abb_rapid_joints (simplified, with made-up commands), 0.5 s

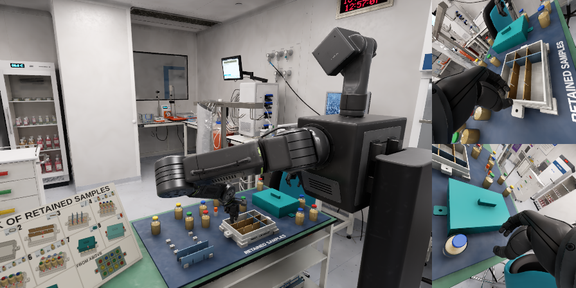R joints 80 71 -110 94 110 -28 -39, 495 -333 1013, 0 1 -100, 71 70 1, 29, tips 13 18 104, 20 60 106, 5 60 105, -8 34 56, -18 33 50. L joints 69 61 -106 121 41 -30 30, 405 140 994, 2 -3 -100, -61 79 -4, 14, tips 12 -26 105, 20 -53 105, 5 -52 105, -8 -33 55, -18 -33 50. Torso joints 906. Base. Camera -328 695 1515, 82 -53 -22, -54 -84 1
T_ROB_R: MoveAbsJ [80.1,71.2,-110.1,94.3,110.0,-27.6,-39.2], v10, fine, tool0;
T_ROB_R: g_MoveTo 29.1;
T_ROB_R: Set_thumb [12.7,18.4,104.1];
T_ROB_R: Set_index [19.7,59.8,105.6];
T_ROB_R: Set_middle [5.2,60.3,105.3];
T_ROB_R: Set_ring [-8.4,33.7,56.0];
T_ROB_R: Set_little [-17.9,33.3,50.2];
T_ROB_L: MoveAbsJ [68.6,60.9,-106.4,121.4,40.8,-30.2,30.1], v10, fine, tool0;
T_ROB_L: g_MoveTo 14.0;
T_ROB_L: Set_thumb [12.4,-26.1,104.9];
T_ROB_L: Set_index [19.8,-52.8,105.4];
T_ROB_L: Set_middle [5.5,-52.5,105.1];
T_ROB_L: Set_ring [-8.3,-33.5,55.3];
T_ROB_L: Set_little [-17.7,-32.6,49.9];
Set_torso [905.8];
Set_base [0.0,0.0,0.0];

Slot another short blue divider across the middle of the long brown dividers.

T_ROB_R: g_MoveTo 29.7;
T_ROB_R: Set_thumb [12.8,17.7,104.6];
T_ROB_R: Set_index [19.7,60.0,105.6];
T_ROB_R: Set_middle [5.2,60.4,105.4];
T_ROB_R: Set_ring [-8.5,33.6,55.6];
T_ROB_R: Set_little [-17.7,33.4,50.2];
T_ROB_L: MoveAbsJ [57.9,74.7,-97.6,125.6,25.5,-35.4,53.2], v200, fine, tool0;
T_ROB_L: g_MoveTo 13.9;
T_ROB_L: Set_thumb [12.6,-26.5,104.4];
T_ROB_L: Set_index [19.7,-52.9,105.4];
T_ROB_L: Set_middle [5.4,-51.7,105.1];
T_ROB_L: Set_ring [-8.3,-33.4,55.3];
T_ROB_L: Set_little [-17.5,-32.6,50.0];
Set_base [0.0,0.1,0.0];
